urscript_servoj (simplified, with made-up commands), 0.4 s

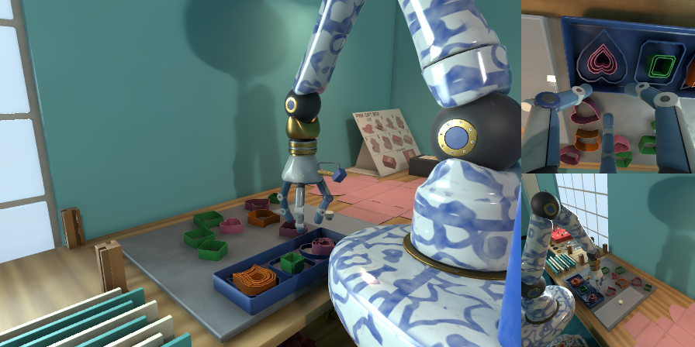R joints 4 19 5 134 -4 28 -64, 382 5 81, 0 0 -100, 37 93 0, 55, tips 0 -35 147, 31 18 147, -31 18 147. Torso joints 515. Base. Camera -122 499 354, 78 -59 -23, -61 -79 -3
servoj([0.0646, 0.3233, 0.0905, 2.3393, -0.0689, 0.4834, -1.1145])
rq_move(156)
set_thumb([0.000, -0.035, 0.147])
set_index([0.031, 0.018, 0.147])
set_middle([-0.031, 0.018, 0.147])
set_torso([0.515])
set_base([0.000, 0.000, 0.0000])

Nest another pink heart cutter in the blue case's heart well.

servoj([0.0051, 0.5302, 0.1187, 1.9478, -0.1017, 0.6684, -1.1582])
rq_move(157)
set_thumb([0.000, -0.036, 0.147])
set_base([0.000, 0.000, -0.0001])
